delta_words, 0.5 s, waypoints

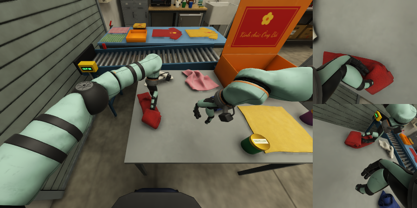R 185 363 224, 14 97 -22, -55 26 79, 26, tips 12 20 104, 17 59 105, 3 59 105. L -19 420 328, -14 51 -85, -8 -86 -51, 20, tips 12 -23 104, 18 -55 105, 3 -56 105. Base. Head 0 36. Camera 474, 0 77 64, 100 0 0

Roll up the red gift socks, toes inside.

R right 0 open 1t500500500i500500500m500500500 L right 3 up 30 away 21 tipaway 16 tipright 2 open 1t500500500i500500500m500500500
